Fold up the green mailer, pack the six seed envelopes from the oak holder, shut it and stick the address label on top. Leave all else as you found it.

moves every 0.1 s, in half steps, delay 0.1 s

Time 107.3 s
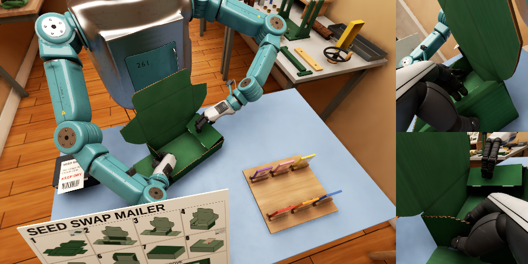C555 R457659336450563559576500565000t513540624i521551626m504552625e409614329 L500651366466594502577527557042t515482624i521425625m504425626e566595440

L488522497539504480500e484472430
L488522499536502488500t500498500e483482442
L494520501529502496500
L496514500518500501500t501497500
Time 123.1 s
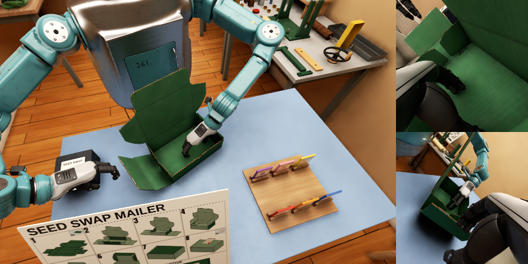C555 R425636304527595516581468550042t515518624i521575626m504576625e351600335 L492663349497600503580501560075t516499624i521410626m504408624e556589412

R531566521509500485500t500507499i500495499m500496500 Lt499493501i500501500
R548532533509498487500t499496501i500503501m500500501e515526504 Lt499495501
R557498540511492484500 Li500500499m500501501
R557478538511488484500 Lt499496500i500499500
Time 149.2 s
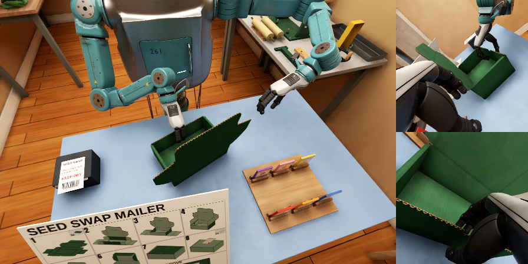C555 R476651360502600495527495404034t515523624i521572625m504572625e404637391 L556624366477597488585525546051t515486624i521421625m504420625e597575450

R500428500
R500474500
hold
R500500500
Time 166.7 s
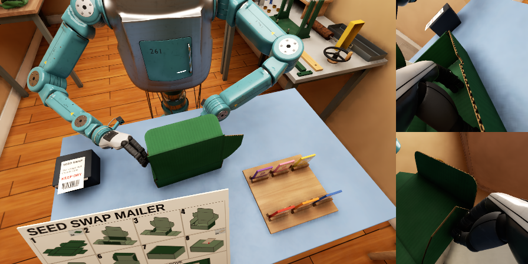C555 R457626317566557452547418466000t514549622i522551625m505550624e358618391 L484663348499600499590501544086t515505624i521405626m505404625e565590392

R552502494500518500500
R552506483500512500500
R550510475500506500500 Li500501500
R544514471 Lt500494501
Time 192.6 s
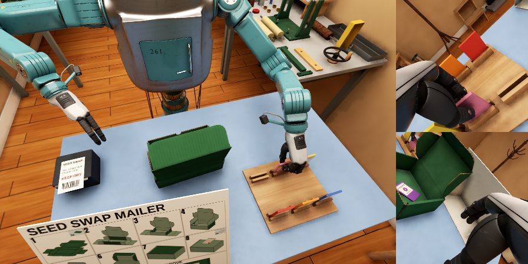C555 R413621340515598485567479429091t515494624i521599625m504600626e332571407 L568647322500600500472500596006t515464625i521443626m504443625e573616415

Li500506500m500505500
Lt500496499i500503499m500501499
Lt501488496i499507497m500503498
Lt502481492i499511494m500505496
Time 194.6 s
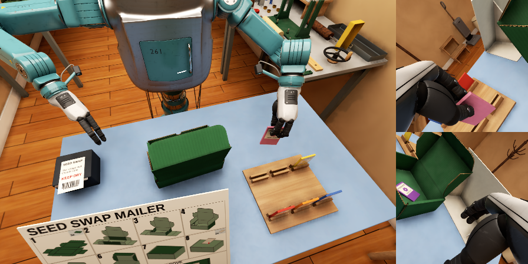C555 R413621340515598485568479429091t515494624i521599625m504600626e332571407 L548618341496599487514514598001t515462624i521446625m504446625e583611428

L391506560486548504500
L385508547487546506500
L380508536487544506500
L382510516485534507500
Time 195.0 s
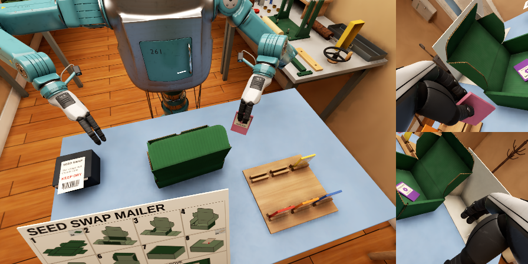C555 R413621340515598485567479429091t515494624i521599625m504600626e332571407 L524619353488597480546524586001t515462624i521446625m504446625e581617430

L385514497483524510500
L387518474478514514500
L393522458475504518500
L403530454476500520500
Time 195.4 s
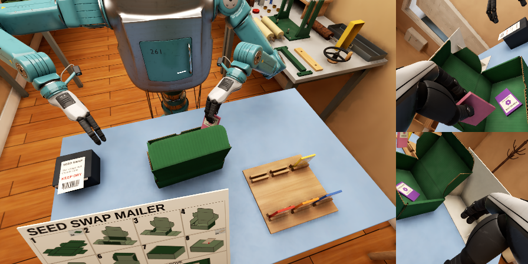C555 R413621340514598485567479429091t515494624i521599625m504600626e332571407 L500622350477592469555539574001t515462624i521446625m504446625e567628424

L414540455479500516500
L438560460482500513500
L458578466483500512500
L475586474487500510500
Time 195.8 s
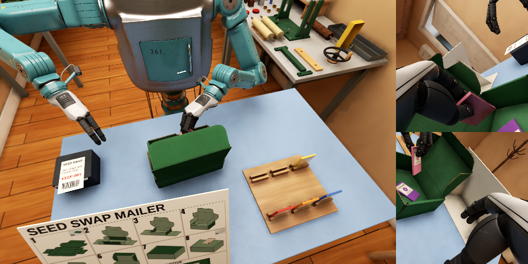C555 R413621340514598485567479429091t515494624i521599625m504600626e332571407 L483632341467584456551555567001t515462624i521446625m504446625e555637427

L483582477489498509500
L490568483
L492550488498500501500t501485495i500510497m501505498
L497530493506500495500t500495498i500503499m500502499
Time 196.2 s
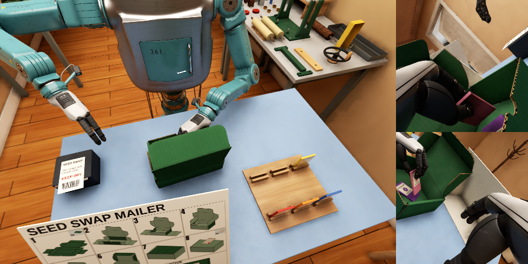C555 R413621340515598485567479429091t515494624i521599625m504600626e332571407 L479647336463579451547561563001t515462624i521446625m504446625e551640431

L499516498515500489500t500501500i500499500m500499500
L500510500519500485500t500501500
L500510500519500485500t500501500i500498500m500498500
L501516497521500484500t500501500i500498500m500497500
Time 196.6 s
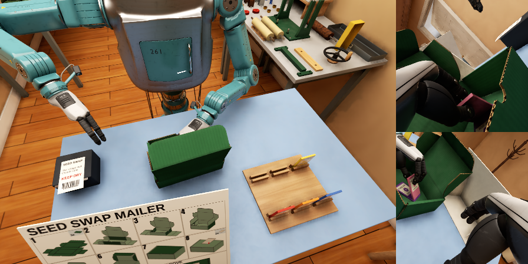C555 R413621340515598485567479429091t515494624i521599625m504600626e332571407 L479651336470586460552551569005t515464625i521445626m504445625e550639426

L502522499523500483500m500498500
L500526500523500483500t500506499i499492499m500491499
L501528502523500483500t500512499i499486499m500488499
L506522508520500487500t500512498i499484498m501485499
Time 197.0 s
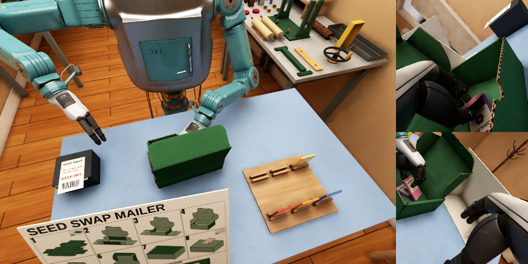C555 R413621340515598485567479429091t515494624i521599625m504600626e332571407 L480656337481595474557533575018t515471625i521439625m503437625e548637419

L511512515517500488500t500510499i500487499m501488500e496496491
L514504518513500490500t500504499i501497500m501494500
L512502517511500491500t500498501i501503502m500502501
L509502509508500494500t500496501i501505501m500505501
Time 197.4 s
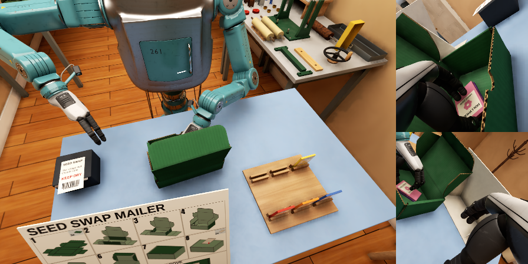C555 R413621340515598485567479429091t515494624i521599625m504600626e332571407 L482659340489598485559519578042t515481623i521425624m504424624e548636418

Lt500496501
hold
hold
L502448505
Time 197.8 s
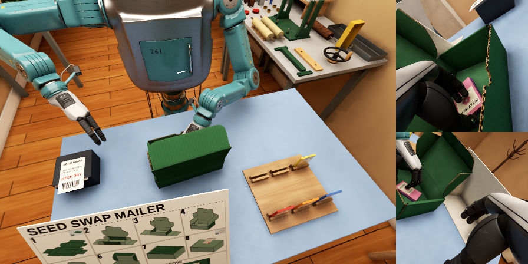C555 R413621340515598485567479429091t515494624i521599625m504600626e332571407 L483659341491599487559516579033t515477624i521429625m504429625e548636417

L509398511
L522382519
L535392524498500501500
L561410534495500504500
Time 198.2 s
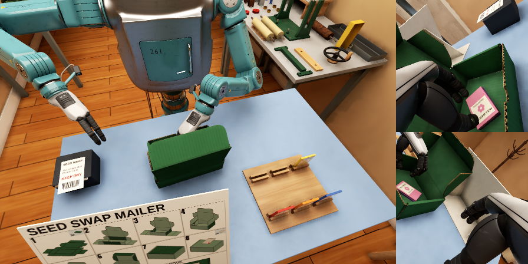C555 R413621340515598485567479429091t515494624i521599625m504600626e332571407 L486639344490599487559516579033t515477624i521429625m504429625e552631412

L588430544492500506500
L603442548493498508500
L607448544493496508500
L610460525497488503500
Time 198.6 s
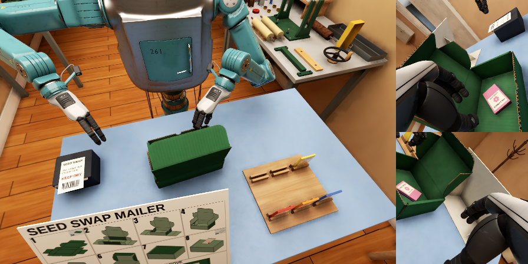C555 R413621340515598485568479429091t515494624i521599625m504600626e332571407 L504624353486597481558524578033t515477624i521429625m504429625e569626423

L613472502503476501500
L616484481509466500500e537474529
L619490466513460499500e525476513
L620496459514458496500e522474499
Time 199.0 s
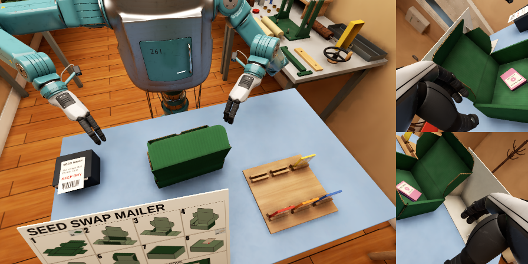C555 R413621340515598485567479429091t515494624i521599625m504600626e332571407 L528619352488597481541522588033t515477624i521429625m504429625e578620430

L620496455514458496500
L618498451514458496500
L616498450512458497500
L615500448512458497500
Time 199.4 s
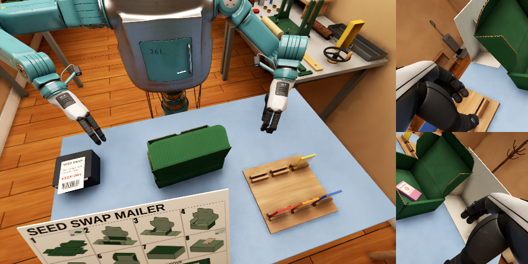C555 R413621340515598485567479429091t515494624i521599625m504600626e332571407 L554619342494599489513512598033t515477624i521429625m504429625e581614427

L614500447511458495500
L610504448511460495500
L600510453511464495500
L577530466507474497500
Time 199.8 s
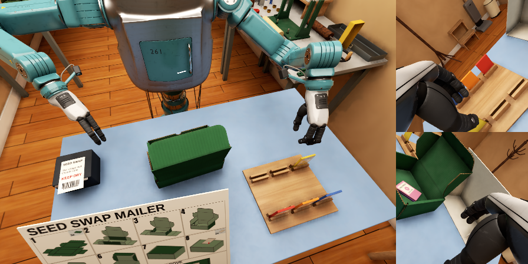C555 R413621340515598485567479429091t515494624i521599625m504600626e332571407 L578619332498600497483503599033t515477624i521429625m504429625e581608418

L551552477505482498500
L526574489
L508580494
L499554498
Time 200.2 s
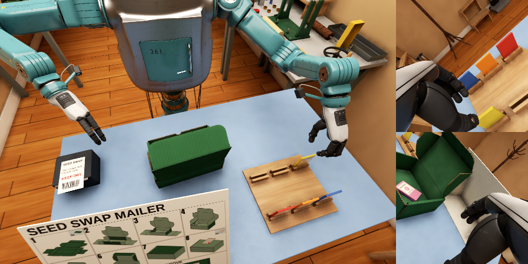C555 R413621340515598485567479429091t515494624i521599625m504600626e332571407 L587631328499600501473499596033t515477624i521429625m504429625e579611418

hold
hold
L500500500
L502506499t500498500i500502500m500503500
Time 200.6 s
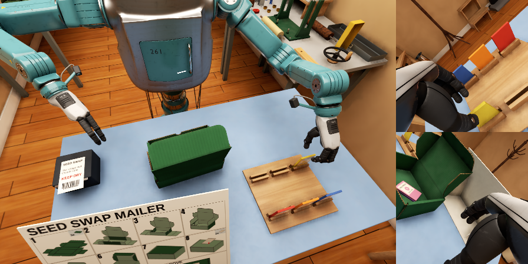C555 R413621340515598485567479429091t515494624i521599625m504600626e332571407 L587635328500600500473500596033t515477624i521429625m504429625e579612419

L504528498i500501500m500501500
L504552498t500492498i499504499m500503499
L502556499t500496500i500503500m500504500
L500544500t500496500i500503500m500505500
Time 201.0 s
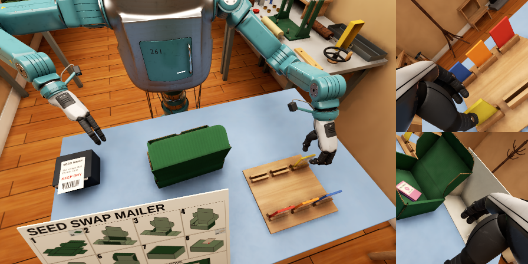C555 R413621340515598485567479429091t515494624i521599625m504600626e332571407 L588643327500600500473500596026t516472624i521432625m504432625e577615420

L500526500i500502501
L500510500t500498500i500503500m500503500
Lt499500500i500502500m499500500
Lt500495499i500503499m500502499
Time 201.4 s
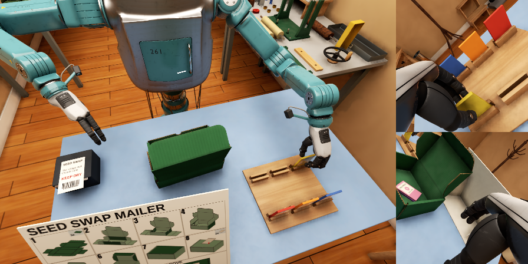C555 R413621340515598485567479429091t515494624i521599625m504600626e332571407 L588647327500600500473500596019t516470624i521435625m504436625e577616421

Lt500499500i500501500m500502500
Lt500497500i500504500m500504500
Lt500498501m500504501
Lt500497500i500504500m500505500
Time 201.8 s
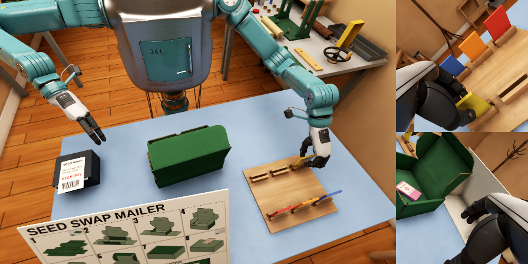C555 R413621340515598485567479429091t515494624i521599625m504600626e332571407 L588647327500600500473500596014t515468624i521438625m504439625e577616421

Lt500496500i500504500m500505500
Lt500495500i500504500m500505500
Li500504500m500505500
Lt500496500i500504500m500503500
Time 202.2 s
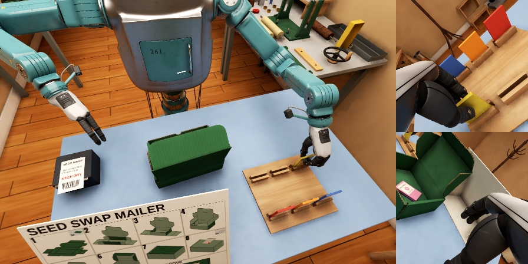C555 R413621340515598485567479429091t515494624i521599625m504600626e332571407 L588647327500600500473500596005t516463625i521443625m504444626e577616421

Lt500501499i500504500m500500499
Lt500501499
Lt500491497i500504498m500504498
Lt501482495i499507497m500507498
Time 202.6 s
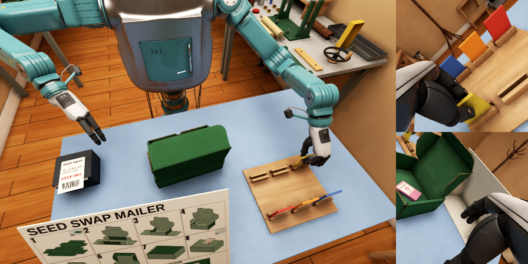C555 R413621340515598485567479429091t515494624i521599625m504600626e332571407 L588647327500600500473500596005t515465624i521446626m504445625e577616421

Lt502477492i499510495m500508497
Li499511495
Lt502481492m501509496
hold
L500494500
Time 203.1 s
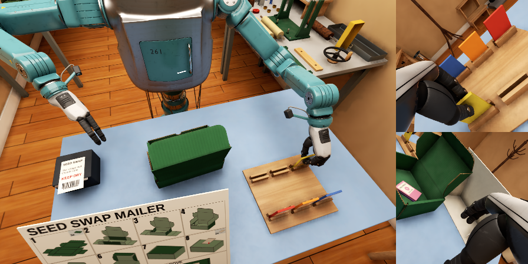C555 R413621340515598485567479429091t515494624i521599625m504600626e332571407 L588647327500600500473500596000t515461624i521446625m503446626e577616421

L500462500
L500426500
R498500501 L498398501
L493390503
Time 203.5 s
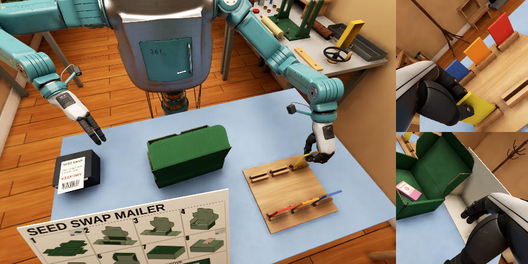C555 R413621340515598485568479429091t515494624i521599625m504600626e332571408 L588637327500600500473500596000t516461624i521446625m504446626e579611418

L473406512498508501500
L449432523494518501500
L420464536492528501500
L398488546490536502500
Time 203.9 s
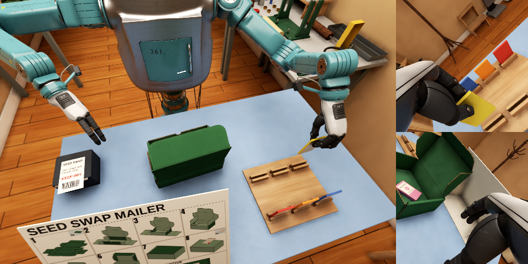C555 R413621340515598485568479429091t515494624i521599625m504600626e332571408 L580619331500600497481503598000t516461624i521446625m504446626e581608419

L388500553488540503500
L383502552488540503500
L383502552488540503500
L384502550489542505500
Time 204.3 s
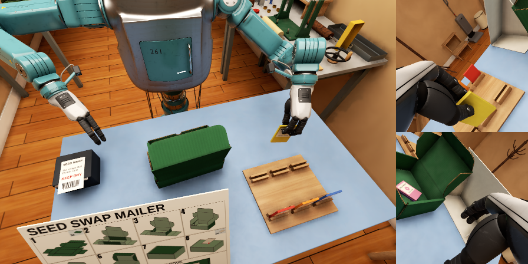C555 R413621340515598485568479429091t515494624i521599625m504600626e332571408 L556618341497599488509512599000t516461624i521446625m504446626e581615427

L383504548489542505500
L382506544489542505500
L380508541488544503500
L380508534486542504500
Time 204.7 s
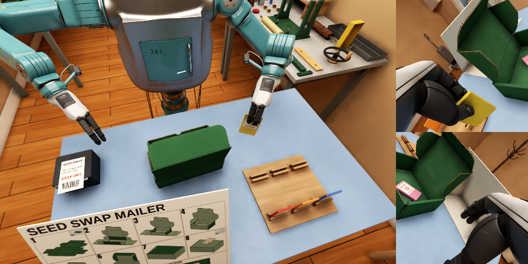C555 R413621340515598485567479429091t515494624i521599625m504600626e332571408 L532619351490598482538521590000t516461624i521446625m504446626e577620429

L384508519484534507500
L386512501481526511500t501482493m501509495
L389516477478516514500e430552481
L392520459477506517500
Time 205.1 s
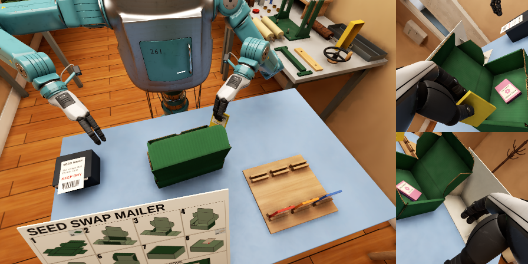C555 R413621340514598485567479429091t515494624i521599625m504600626e332571408 L506621353480594472556534576000t516461624i521446625m504447625e567629426

L400526453478500519500
L414536455479500516500
L436556461481500515500
L456576465482500513500
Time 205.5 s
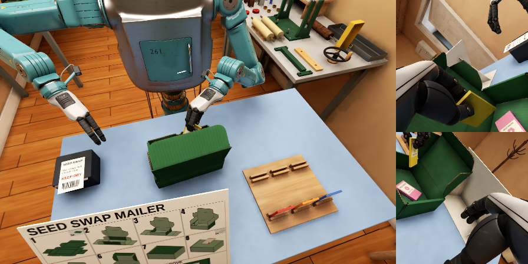C555 R413621340514598485567479429091t515494624i521599625m504600626e332571408 L486627343469586459552552568000t516461624i521446625m504447625e552638426

L473584470485498511500
L483580477490498507500
L490568483495500504500
L492550488498500501500t501486495i499509496m500507496
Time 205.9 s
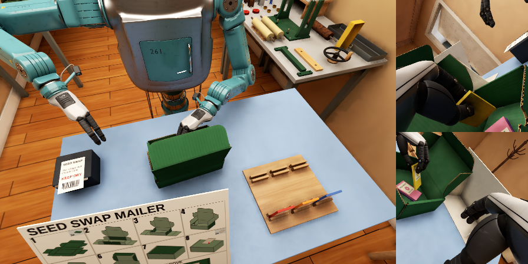C555 R413621340515598485568479429091t515494624i521599625m504600626e332571408 L480643337464579451548561563000t516461624i521446625m504447625e548642432

L497530493506500495500t500495499i500503499m500502499
L499516498515498489500t500501500i500499500m500499500
L500510500518498487500t500501500i500499500m500498500
L499510498519500485500t500501499i500498500m500498500
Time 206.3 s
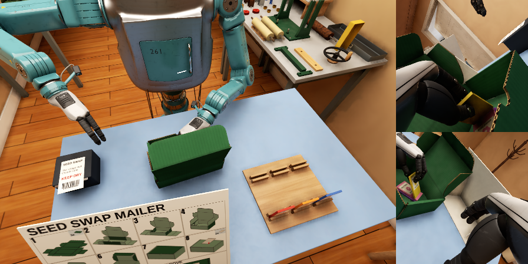C555 R413621340515598485567479429091t515494624i521599625m504600626e332571408 L479649336467584456550554567004t516464625i521445625m504446625e546642430

L501514497521500484500t500501499i500497500m500498500
L502522499523500483500m500498500
L501528502523500483500t500507500i500491500m500490500
L501528502523500483500t499513500i500485500m501488499
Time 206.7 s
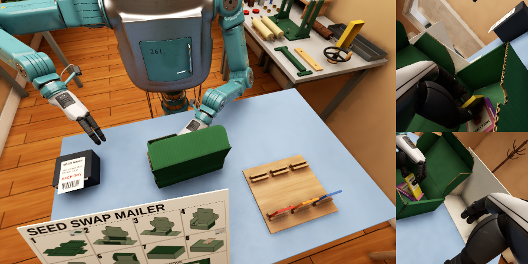C555 R413621340515598485567479429091t515494624i521599625m504600626e332571408 L480653337478593470556538574012t516468624i521441625m504441626e544640423

L505522506520500487500t499512499i500484500m501485499
L510512513517500488500t499509499m500488499
L514504518513500490500t500503499i500499500m500494500
L513502518513500490500t500498500i500504500m499502500
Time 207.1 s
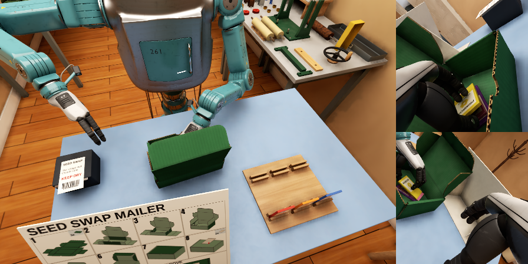C555 R413621340515598485568479429091t515494624i521599625m504600626e332571408 L482657339487598483558521578042t515481624i521425625m505425624e544639420

L507502510t500496501m499505501
Lt500496501
hold
Lm500501500
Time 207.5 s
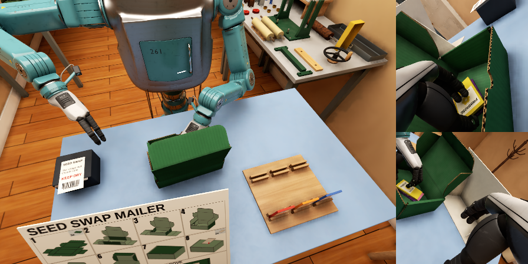C555 R413621340515598485567479429091t515494624i521599625m504600626e332571408 L483657341491599487559516579034t515477624i521429625m504429625e544638419

L501492502
L504450505
L511404510
L522388519
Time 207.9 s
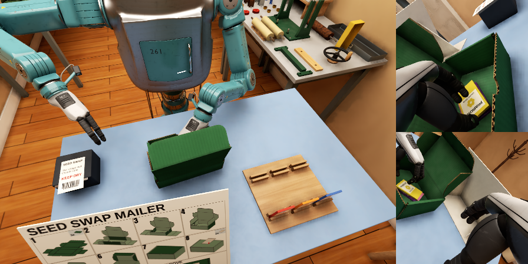C555 R413621340515598485567479429091t515494624i521599625m504600626e332571408 L484647342490599487559516579033t515477625i521429625m504429625e545636416

L536396526499500503500
L564416535495500504500
L588434544492500506500e564488535
L600446547492500506500e570490554
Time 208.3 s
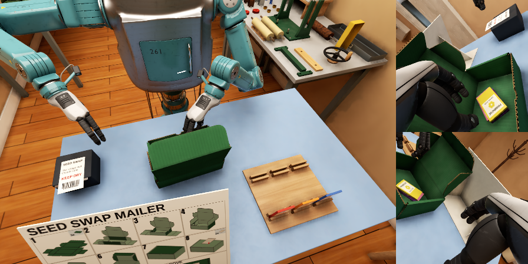C555 R413621340515598485567479429091t515494624i521599625m504600626e332571408 L496628349488598483558521578033t515477625i521429625m504429625e555632416

L604452541492496506500
L607462520494486505500
L610474497499474503500
L610484472503464501500
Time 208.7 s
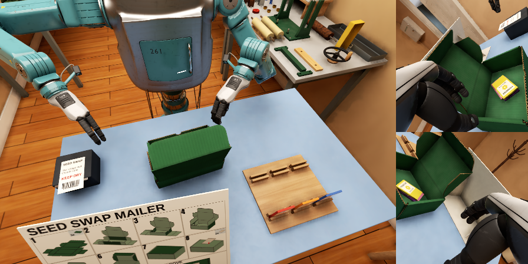C555 R413621340515598485567479429091t515494624i521599625m504600626e332571408 L519620354486596477549527583033t515477625i521429625m504429625e568628428

L607492454503458501500
L594496436502456499500
L578496419504460498500
L558498399504464498500e479484433
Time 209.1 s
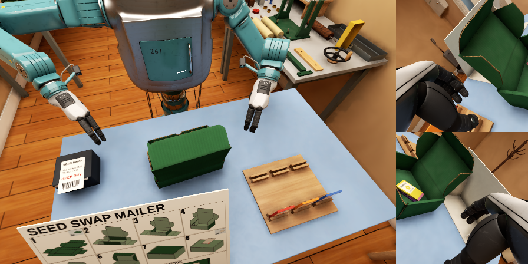C555 R413621340515598485567479429091t515494624i521599625m504600626e332571408 L539619341493597477523525594033t515477625i521429625m504429625e571625425

L545500386501466497500
L538500380501468497500
L536498381501468497500
L536500381501468497500
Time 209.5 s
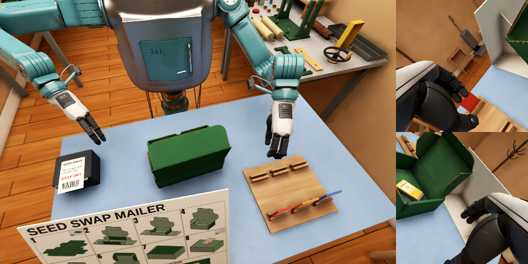C555 R413621340514598485567479429091t515494624i521599625m504600626e332571408 L549619316499598478499522598033t515477625i521429625m504429625e564619407

L534502381501470497500
L533504384499472498500
L529510395499472498500
L522530422499478498500
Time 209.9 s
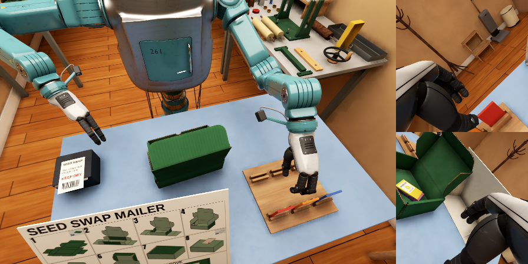C555 R413621340514598485567479429091t515494624i521599625m504600626e332571408 L556620292503598480479520596033t515477625i521429625m504429625e554607391

L514550448498486496500
L507572473
L500578489
L497554499
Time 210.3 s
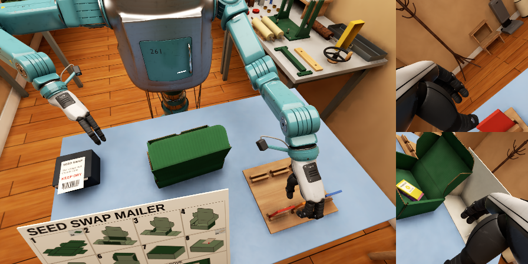C555 R413621340514598485568479429091t515494624i521599625m504600626e332571408 L559633285506598480473520594033t515477625i521429625m504429625e549606389

L498520501
hold
hold
L497528499t500497500i500502500m500503500
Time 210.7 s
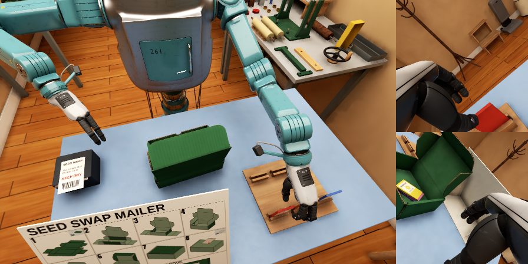C555 R413621340515598485567479429091t515494624i521599625m504600626e332571408 L558635286506598480473521594033t515477625i521429625m504429625e549608389

L495554498t500497499i500501500m500501500
L496560500t501491498i500505499m500503499
L497544499t500496500i500503500m500504500
L500526500i500503500m500505500
